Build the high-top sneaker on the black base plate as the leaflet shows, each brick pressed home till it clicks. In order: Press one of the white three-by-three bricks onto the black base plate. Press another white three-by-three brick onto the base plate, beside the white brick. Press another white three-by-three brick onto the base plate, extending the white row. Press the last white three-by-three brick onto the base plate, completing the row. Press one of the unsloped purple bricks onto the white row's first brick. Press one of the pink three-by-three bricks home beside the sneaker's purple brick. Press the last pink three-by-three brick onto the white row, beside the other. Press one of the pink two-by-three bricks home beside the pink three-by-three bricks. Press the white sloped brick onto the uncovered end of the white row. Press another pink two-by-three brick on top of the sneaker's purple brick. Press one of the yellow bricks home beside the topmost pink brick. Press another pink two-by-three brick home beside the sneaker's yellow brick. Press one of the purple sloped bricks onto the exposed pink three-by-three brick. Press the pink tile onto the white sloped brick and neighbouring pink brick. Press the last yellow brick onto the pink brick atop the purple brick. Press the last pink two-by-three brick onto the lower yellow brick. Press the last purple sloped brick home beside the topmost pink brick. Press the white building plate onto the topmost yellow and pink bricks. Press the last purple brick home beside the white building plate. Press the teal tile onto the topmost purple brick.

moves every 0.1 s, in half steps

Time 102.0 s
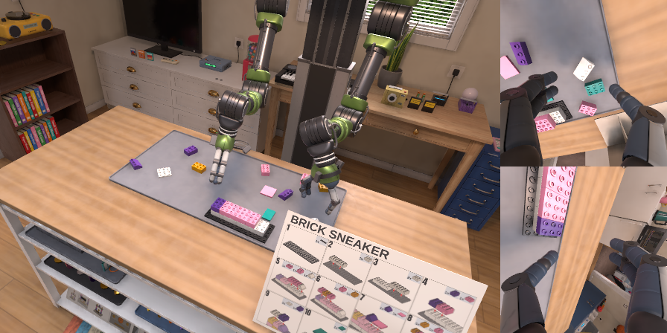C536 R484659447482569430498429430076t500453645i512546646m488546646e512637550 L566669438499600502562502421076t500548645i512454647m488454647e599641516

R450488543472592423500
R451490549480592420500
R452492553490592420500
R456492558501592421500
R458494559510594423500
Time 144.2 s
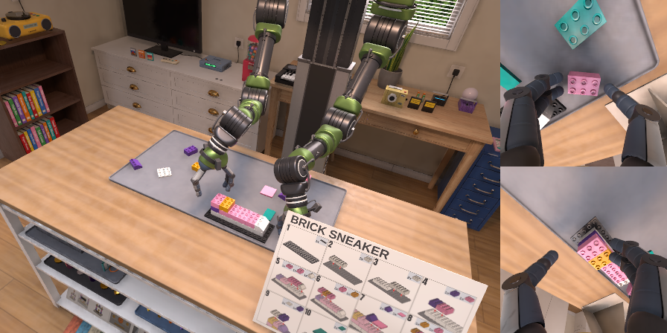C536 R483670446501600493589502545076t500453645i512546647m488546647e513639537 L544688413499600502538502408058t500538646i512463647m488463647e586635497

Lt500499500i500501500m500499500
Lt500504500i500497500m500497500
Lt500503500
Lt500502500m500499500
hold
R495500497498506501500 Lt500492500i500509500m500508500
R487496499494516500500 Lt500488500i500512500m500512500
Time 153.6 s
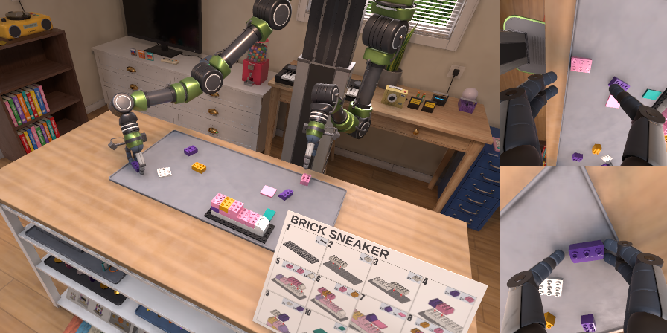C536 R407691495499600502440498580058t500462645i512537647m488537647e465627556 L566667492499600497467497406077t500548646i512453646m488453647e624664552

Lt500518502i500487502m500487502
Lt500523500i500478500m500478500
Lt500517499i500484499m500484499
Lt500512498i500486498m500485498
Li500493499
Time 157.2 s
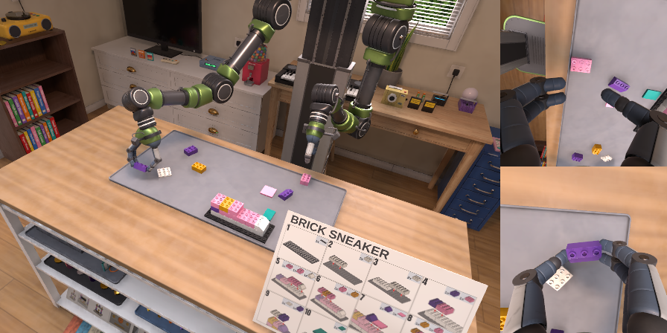C536 R415680484476594477406484531041t500472645i512530646m488530647e476637556 L566667492499600497467497406046t500532629i512469630m488469630e623664552

R567480427494394560500
R569480427499396565500
R571482428502400566500
R576484429508402566500
R579484433514402567500
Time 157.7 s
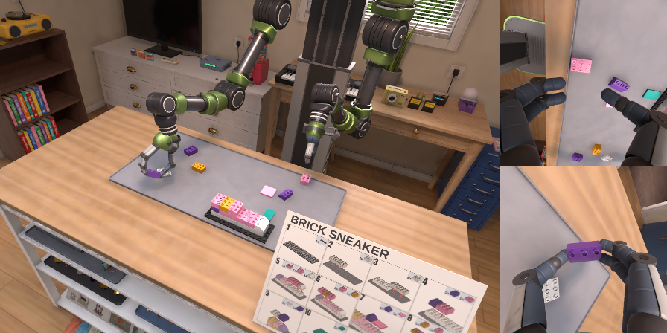C536 R431674468463577448431440459041t500472645i512530646m488530647e489642553 L566667492499600497467497406046t500532629i512469630m488469630e623664552

R584486435524402564500
R587486441533402559500
R591488446540402555500
R592490452547402549500
R594492457552400546500
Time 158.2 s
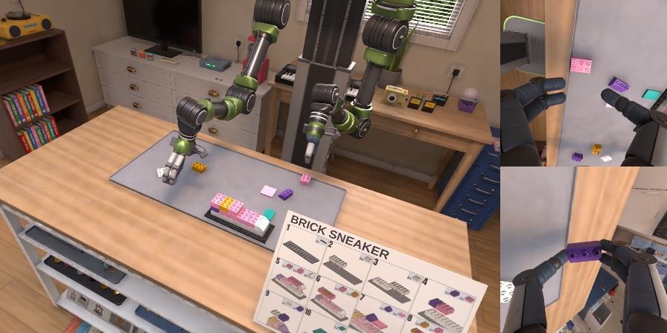C536 R449671456472576441504440420041t500472645i512530646m488530647e500643547 L566667492499600497467497406046t500532629i512469630m488469630e623664552

R593492462555400541500
R594494464556398536500
R592494464555396533500
R590494465552392529500
R588496465549390526500
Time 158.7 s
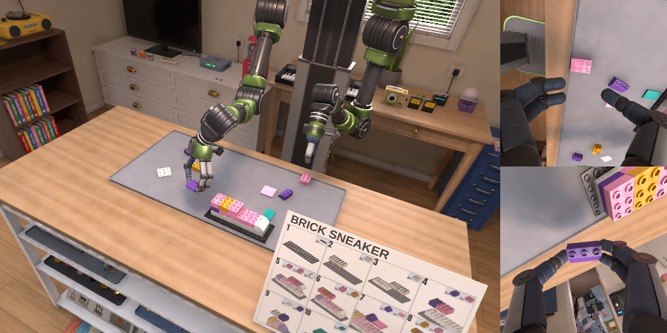C536 R469669449488590459573480435041t500472645i512530646m488530647e509639538 L566667492499600497467497406046t500532629i512469630m488469630e624664552

R588496465546388523500
R587498463541388520500
R587498461538386517500
R585500462533384514500
R584502460530382510500
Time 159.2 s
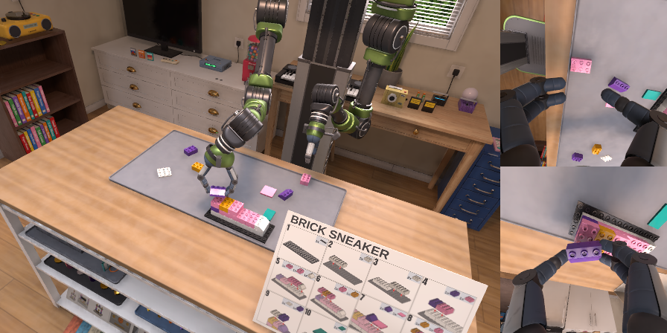C536 R486668443498598481600502500041t500472645i512530646m488530647e516636534 L566667492499600497467497406046t500532629i512469630m488469630e624664552

R584504458525380508500
R581506457522382506500
R578508458518388503500t500524492
R565514463513406501500
R548516472508430500500
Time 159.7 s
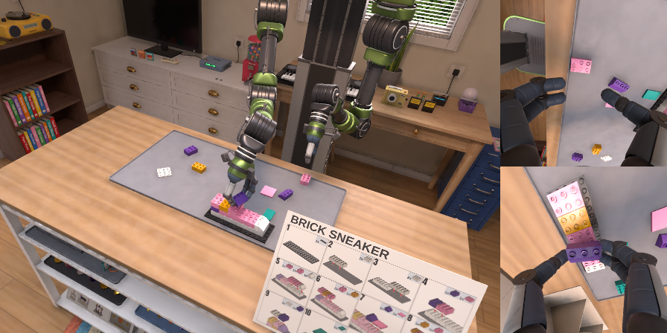C536 R504668436501600499567500574041t500472645i512530646m488530647e520632530 L566667492499600497467497406046t500532629i512469630m488469630e624664552

R530520481504456499500
R513524488502478499500
R502526493
R499522496499498498500
R497516497
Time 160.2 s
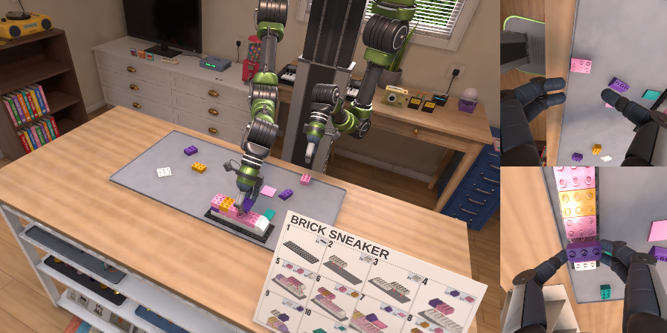C536 R509672434501600502545498589041t500472645i512530646m488530647e521632530 L566667492499600497467497406046t500532629i512469630m488469630e624664552

hold
hold
R499506496
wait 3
R498504494502500499500
L498502499
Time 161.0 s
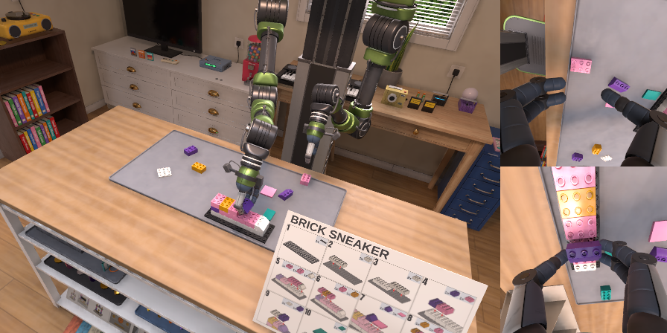C536 R509673434501600502545498589041t500472645i512530646m488530647e520632530 L566667492499600497467497406046t500532629i512469630m488469630e624664552

hold
R497504497
hold
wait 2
R496514495
R496524493502500499500
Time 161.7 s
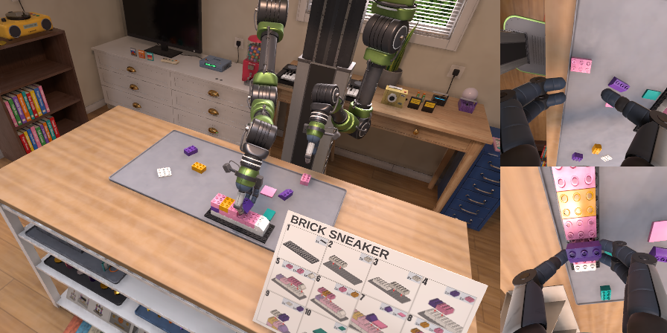C536 R509673434502600503545497589041t500472645i512530646m488530647e520632530 L566667492499600497467497406046t500532629i512469630m488469630e623664552

R494532493
R494530493
R495526495
R497520497
R497518497 L498502501
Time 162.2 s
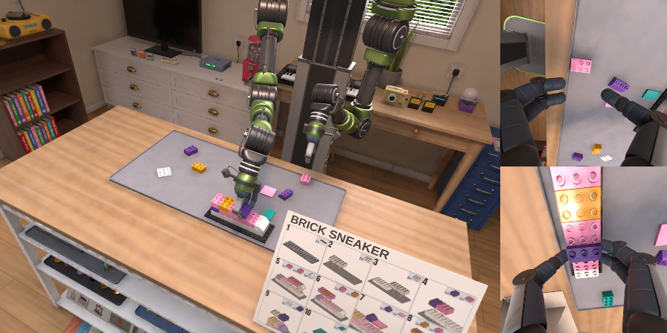C536 R509678433502600503545496589041t500472645i512530646m488530647e520632530 L566667492499600497467497406046t500532629i512469630m488469630e623664552

R497516497
R499514496
R499516498
R498520494502500499500
R497526490504500499500
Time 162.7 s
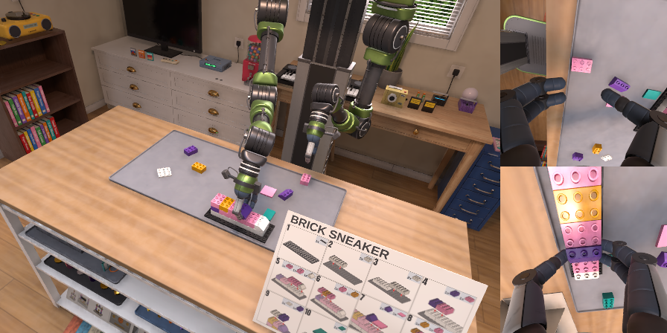C536 R509679434502600503545497589041t500471645i512530646m488530646e520632530 L566666492499600497467497406046t500532629i512469630m488469630e624664552

R498532492
R498536494
R499536496500500500500
R499528496498500501500
R499518498
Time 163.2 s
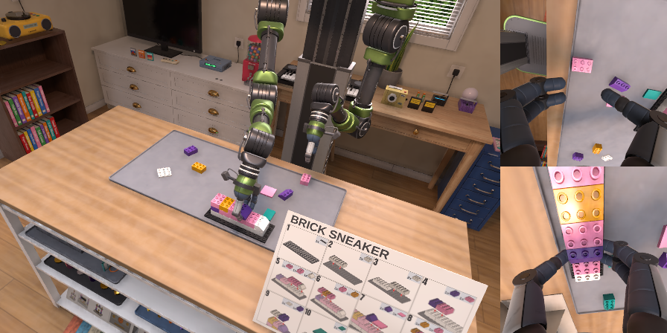C536 R508680433502600503545496589041t500473644i512531646m488531646e520631529 L566666492499600497467497406046t500532629i512469630m488469630e623664552

R499508498
R499506496
hold
hold
hold
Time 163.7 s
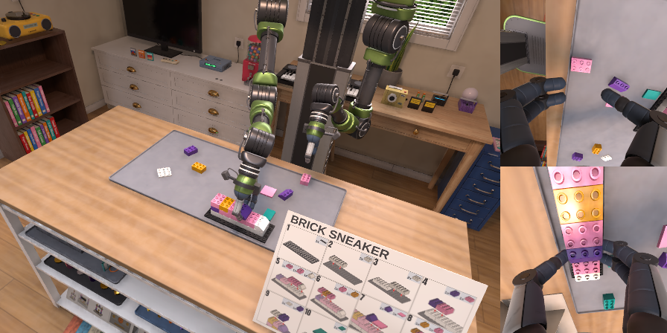C536 R508680433502600503545496589041t500472644i512531646m488531646e520632530 L566667492499600497467497406046t500532629i512469630m488469630e623664552

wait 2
R499506496t500513497i500489498m500489498
Rt500499500i500499500m500499500
R499504496t500499500i500501500m500501500
R499500496t500498500i500503500m500503500
R498488499502502499500t500497500i500504500m500504500
R492470508500508500500t500491500i500508500m500508500
R477448537500520500500t500481500i500514500m500513500
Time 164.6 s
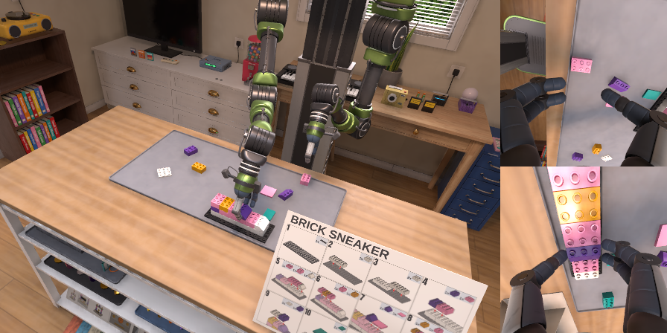C536 R508677434502600503546496589051t500467645i512535646m488535646e520632530 L566666492499600497467497406046t500532629i512469630m488469630e623664552

R460436571500536500500t500484500i500511500 L497502497
R444436605500550500500t500491500 L485498492500502500500
R431444627502562499500i500503500m500503500 L470494483500504500500
R425458641502570499500 L437502468500506500500
R422468646502574499500 L408516451500508500500
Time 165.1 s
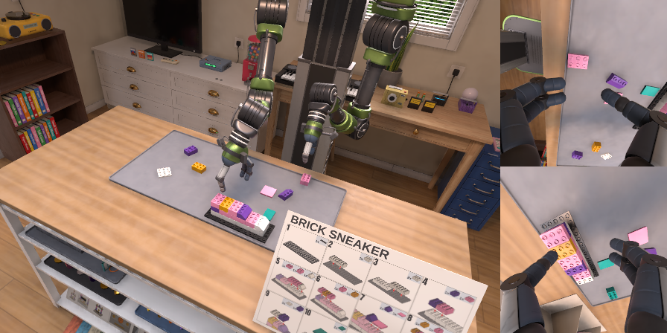C536 R499665452502600502570497571076t500452645i512546646m488546646e518643542 L564666491499600497466497406046t500532629i512469630m488469630e620664549

R423480648502576501500 L381536438500510500500
R422488646502578501500 L369552431500512500500
R427496641504576501500t500500501 L374566433500510500500
R432504629504572501500 L388572440500508500500
R449514599504556501500 L417568456499506502500
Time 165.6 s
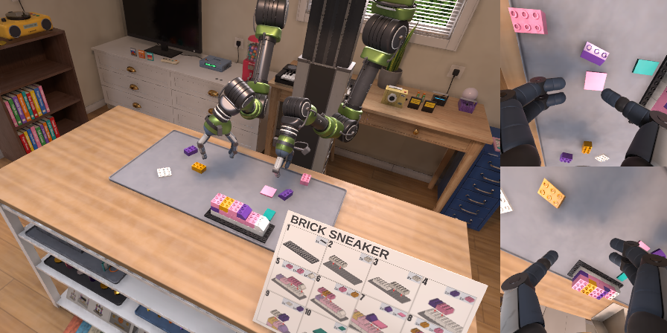C536 R482661485503600500598497520077t500452645i512546646m488546646e514652556 L538675477500600498459498409046t500532629i512468630m488469630e605661538

R465520568502540501500 L449556473499504502500
R480518534 L475538486
hold
hold
hold
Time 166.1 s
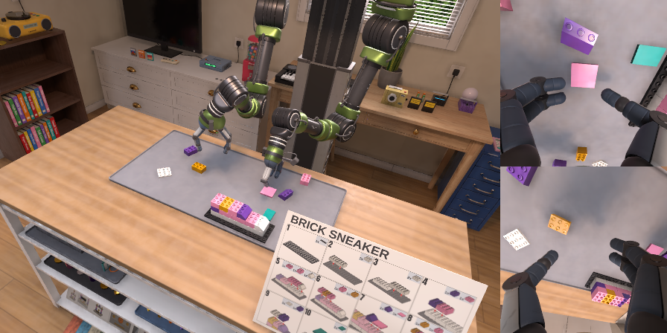C536 R478663494502600500600498503077t500452646i512546646m488546646e513655562 L531682474499600497457497410046t500532629i512468630m488469630e602660537

R499504496502500499500
hold
L501510498
L501520498
L501532498
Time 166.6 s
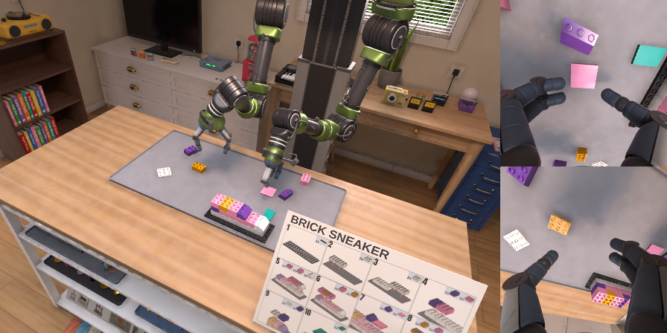C536 R478664494503600500600497503077t500452646i512546646m488546646e513655561 L531683474499600497457497410046t500532629i512468630m488469630e603660537

L501542498
L499548498
L499548498
L499540496
L499528498
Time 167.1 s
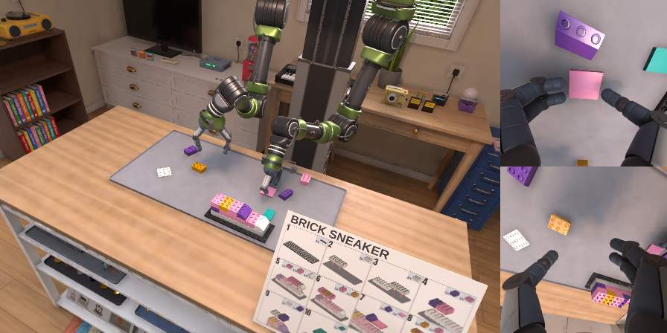C536 R478664494503600500600497503077t500452646i512546646m488546646e513655561 L531692474499600497457497410046t500532629i512468630m488469630e605661538

L499518498
L499512498
hold
hold
hold
Lt500496500i500504500m500504500
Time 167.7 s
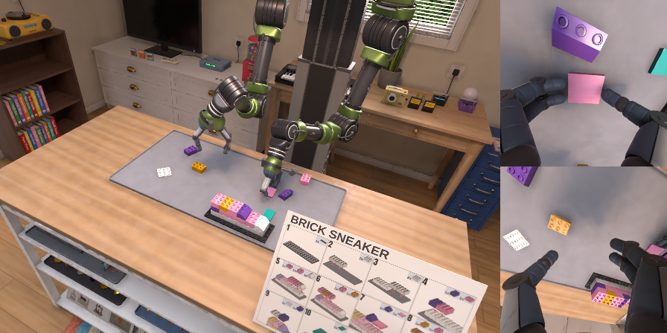C536 R478664494503600500600497503077t500452646i512546646m488546646e513655561 L532694474499600497457497410046t500532629i512468630m488469630e605661539

L499506498t500489500i500511500m500511500
Lt500498499i500501500m500502500
Lt500498500i500502500m500502500
Lt500499500i500501500m500501500
Lt500495499i500504499m500503499
Lm500503499
Lm500503499
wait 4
L499502496
L499498496
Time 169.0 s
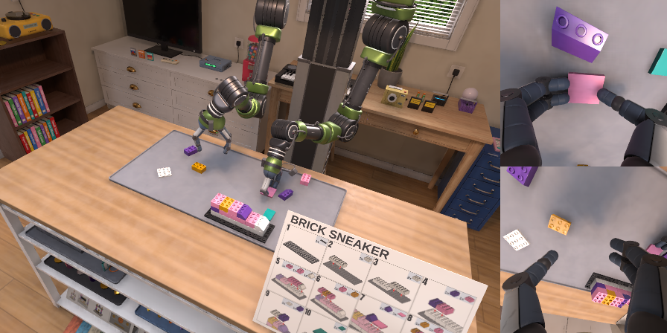C536 R478664494503600500600497503077t500452646i512546646m488546646e513655561 L532694474499600497457497410035t500527629i512474630m488474631e605661539

L499492496
L499484496
L498474494
L497464488
L488444466
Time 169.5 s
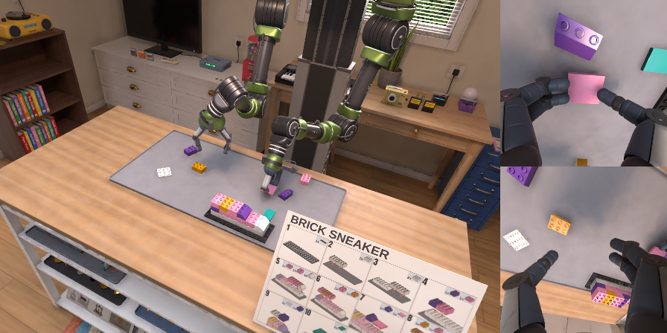C536 R478664494503600500600497503077t500452646i512546646m488546646e513655561 L532689473499600497457497410035t500527629i512474630m488474631e604661538

L481428439
L470424407
L464432383
L461446366500502500500
L459458358
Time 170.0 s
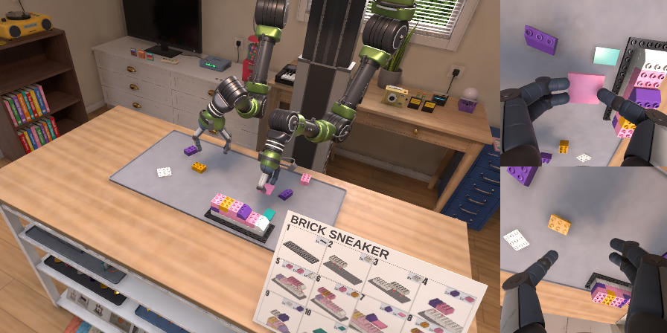C536 R478664494503600500600497503077t500452646i512546646m488546646e513655561 L527676458499600497457497410035t500527629i512474630m488474631e592653523

L461474359500504500500
L462486369
L470504398498504501500
L479516431
L488526464
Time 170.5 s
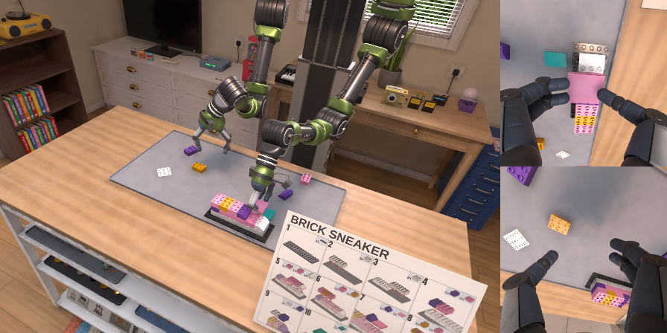C536 R478664494503600500600497503077t500452646i512546646m488546646e513655561 L519672431499600498455498411035t500527629i512474630m488474631e582640507

L495528483
L498526492
L499522496
hold
hold
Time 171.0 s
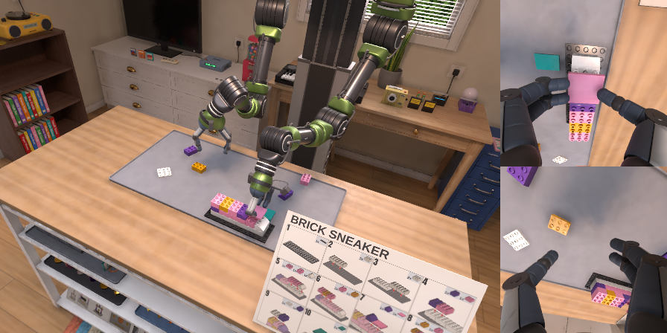C536 R478664494503600500600497503077t500452646i512546646m488546646e513655561 L519676430499600497455497411035t500527629i512474630m488474631e583640507

hold
hold
L497510497502500499500
L496518495502500501500
L496526495
L497528497
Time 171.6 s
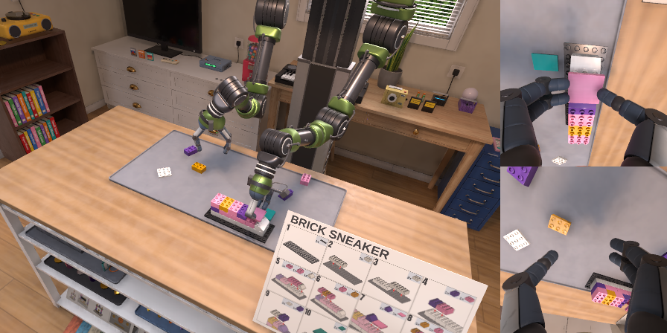C536 R478664494503600500600497503077t500452646i512546646m488546646e513655561 L518678429498600498455497411035t500527629i512474630m488474631e583640507

L498526499502500499500
L497520497
L497516497
L497514497
L497512497
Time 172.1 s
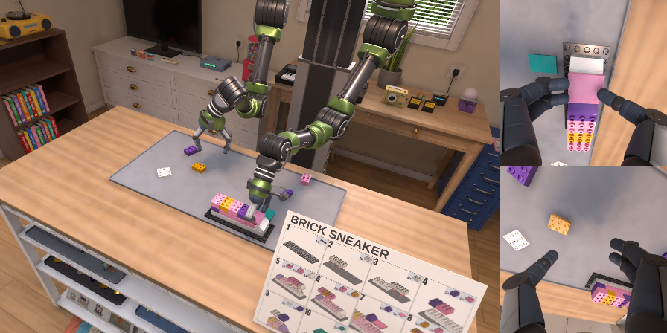C536 R478664494503600500600497503077t500452646i512546646m488546646e513655561 L518681430499600499455498411035t500527629i512474630m488474631e583640507

L498512499
L498512499
L498516501
L497524497502500499500
L496532493
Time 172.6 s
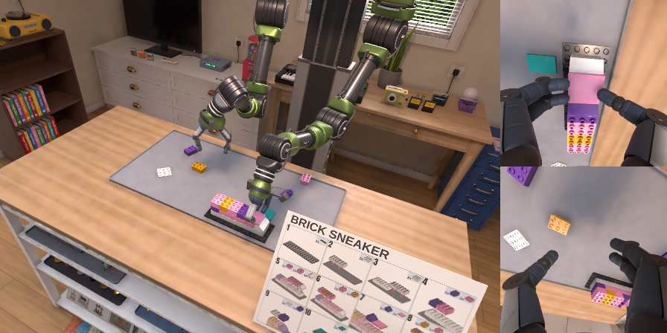C536 R478663494503600500600497503077t500452646i512546646m488546646e513655561 L518682430498600498455498411035t500526629i512474630m488474630e583641507

R499504496 L498540494504500499500
L499548496
L499548498501502498500
L500538500499502498500
L500522500
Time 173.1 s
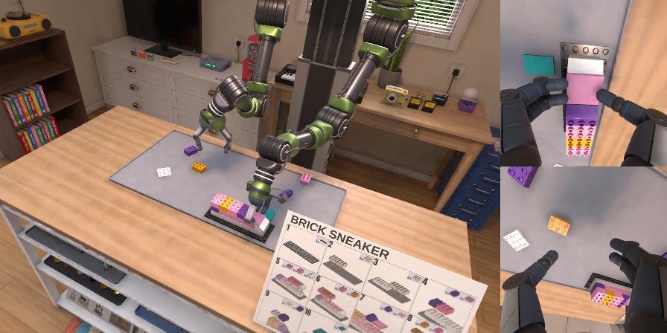C536 R478663494503600500600497503077t500452646i512546646m488546646e513654561 L518683429498600497455496411036t500526628i512472629m488472629e583640506

L500506500
L499504498504500499500
L499504498
hold
hold
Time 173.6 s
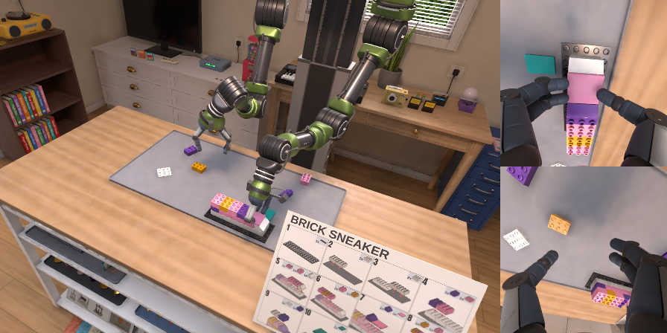C536 R478664494503600501600497503077t500452646i512546646m488546646e513655561 L518683429498600498455498411035t500526629i512473630m488473630e583641507

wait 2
R497504497 Lt500498499i500502499m500502499
R496502495 L499504496t500499500i500499500m500499500
L499502496t500502500i500498500m500498500
L499500496t500503500i500497500m500497500
L499498496t500505500i500495500m500495500
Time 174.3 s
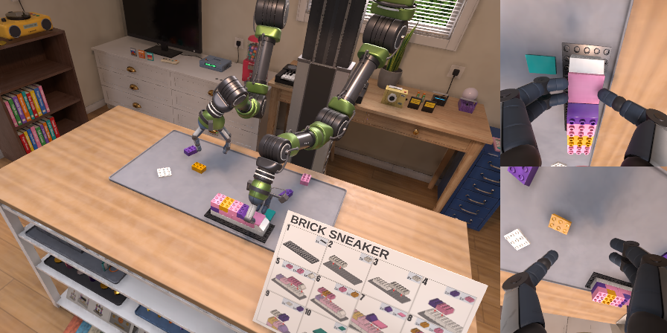C536 R477663494503600501600497503077t500452646i512546646m488546646e513654561 L518682430498600498455498411038t500527629i512472630m488472630e583641507

L499494498t500509505i500492506m500492505
L502482501
L510468508500498500500t500506505
L535452530501494498500
L562440553501488498500
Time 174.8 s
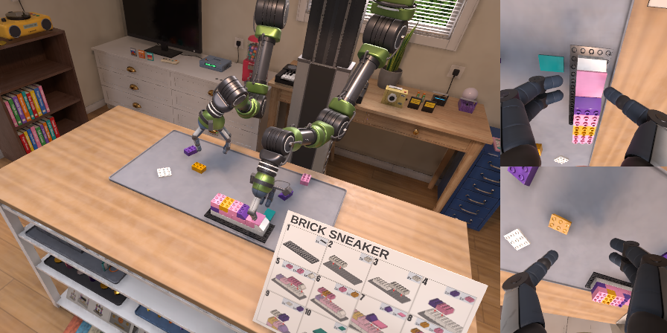C536 R477663494503600501600497503077t500452646i512546646m488546646e513654561 L522676432499600498456498410056t500537635i512464636m488464635e584642508

R499504498 L592440578501484498500
L612446596504482499500
L623456605504480499500
L628464610505478496500
L628472612505476496500
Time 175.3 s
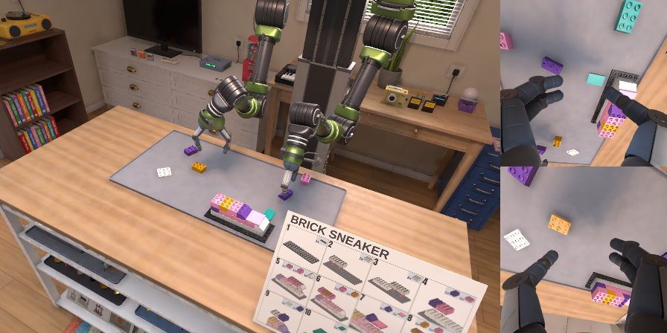C536 R478663494503600500600497503077t500452646i512546646m488546646e513654561 L545664453499600499469499405056t500537635i512464636m488464635e597654521

L630478611505474496500
L631484613505474496500
L630490611505472496500
L625498608505472496500
L615504599505474496500
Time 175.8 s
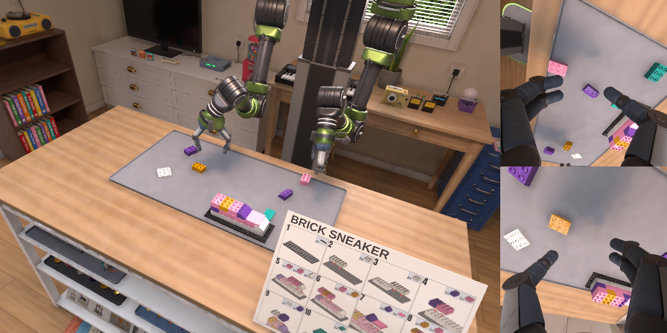C536 R478663494503600500600497503077t500452646i512546646m488546646e513654561 L569661474499600501486501401056t500537635i512464636m488464635e613662539

L587512575503480497500
L559518550503486497500
L530516525
L513512509
L502506501502498499500
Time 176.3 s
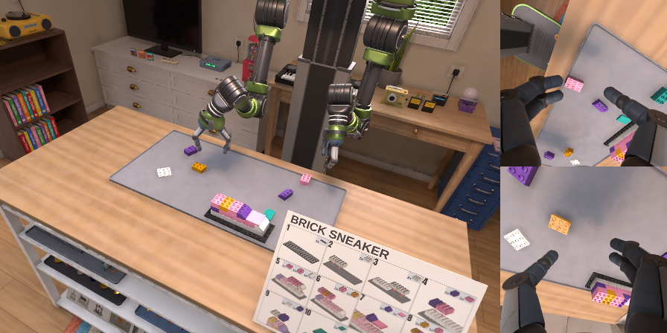C536 R478663494503600500600497503077t500452646i512546646m488546646e513654561 L582663485500600502496502400056t500537635i512464636m488464635e622664550

hold
hold
hold
R499500498 L499500498
R499488496e505490511 L499488498e510486512
R499470496e505472511 L499470496e510468512
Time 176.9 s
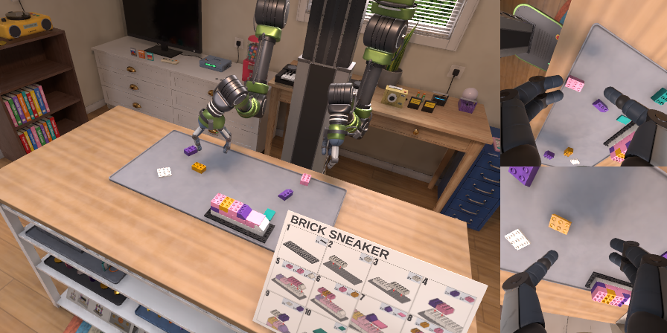C536 R478663494503600501600497503077t500452646i512546646m488546646e513654561 L582663486500600503496503400056t500537635i512464636m488464635e622664550

R499450496e505456509 L499450496e507452510
R499438498e504448505 L499438498e504446505
R499438498e504448505 L499438498e504446505
R497446497e505450509 L498444499e507446510
R497450497e505452511 L497448497e510446512
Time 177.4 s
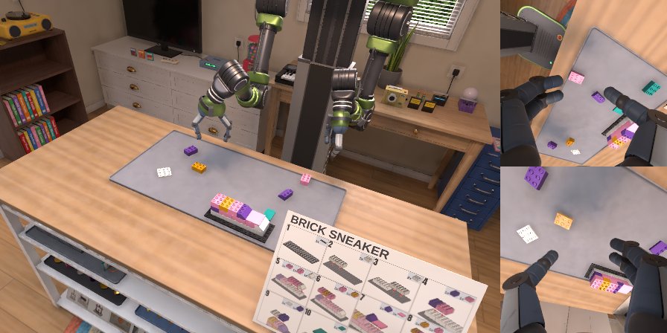C536 R478649494503600500600497503077t500452646i512546646m488546646e513643560 L582649486500600503496503400056t500537635i512464636m488464635e621653549

R497450497e505452511 L497450497e510446514
R499452498e506452513 L499452496e513446515
R499464498e507456519 L499464498e519448522
hold
hold
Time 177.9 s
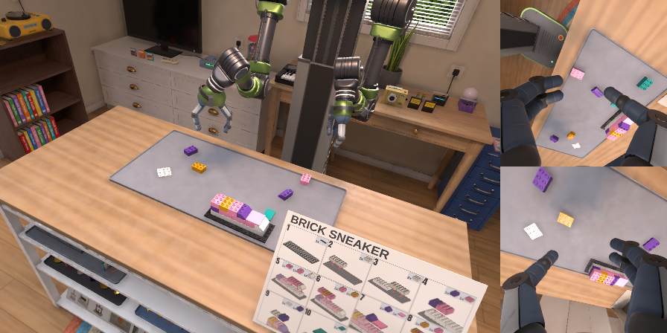C536 R478641494503600501600497503077t500452646i512546646m488546646e513632561 L582641485500600503496503400056t500537635i512464636m488464635e622642550

hold
hold
B500498500
B500489500
B501475499
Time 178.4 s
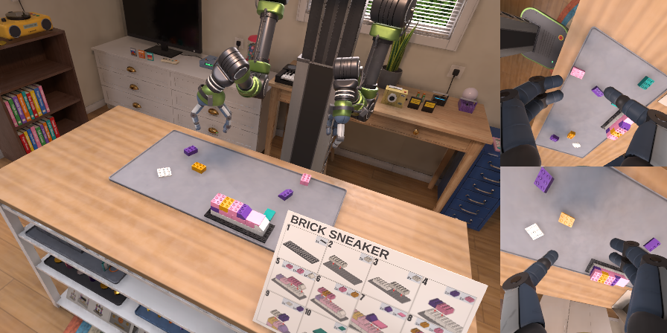C536 R476641494502600501600498503077t500452646i512546646m488546646e512632561 L581641486499600503496503400056t500537635i512464636m488464635e620642550

B501464499
B501463499
B501472499
R501502496 L501502496
hold
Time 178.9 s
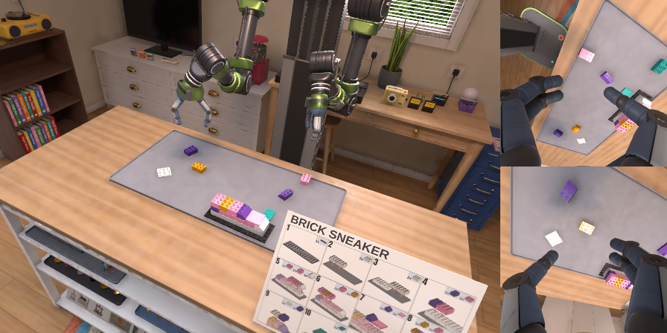C536 R460642502504600500600496502077t500452646i512546646m488546646e498632568 L564640493501600502496502400056t500537635i512464636m488464635e607642556

L521506488501500502500
hold
hold
hold
hold
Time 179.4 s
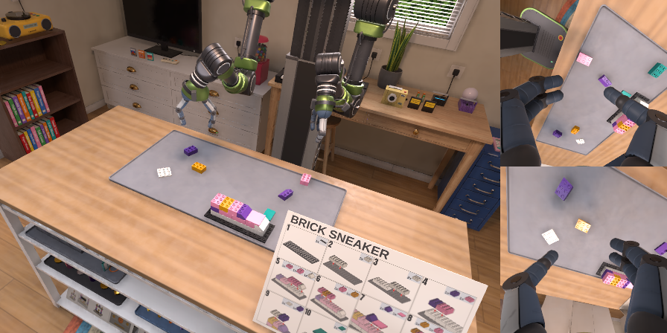C536 R463641501503600500600497502077t500452646i512546646m488546646e499632567 L567641492500600502496502400056t500537635i512464636m488464635e608642556

hold
L503504495
hold
hold
hold
